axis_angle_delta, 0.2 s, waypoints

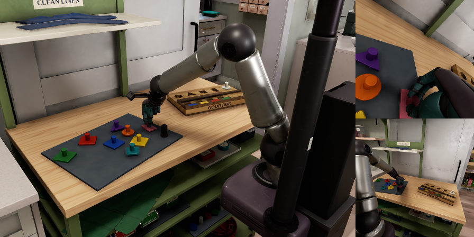R 583 113 42, 3 -1 -100, 93 -37 3, 8, tips 15 35 124, 23 59 125, 6 58 125, -10 42 56, -22 42 51. Base. Camera -322 758 625, 67 -59 -45, -66 -75 2

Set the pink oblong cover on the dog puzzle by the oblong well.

position: 0.0 0.0 0.4; gripper: 0.0; thumb: 0.1 1.3 -0.4; index: -0.1 -0.6 -0.2; middle: 0.0 -0.7 -0.3; ring: 0.0 0.0 0.0; little: 0.1 0.0 0.0
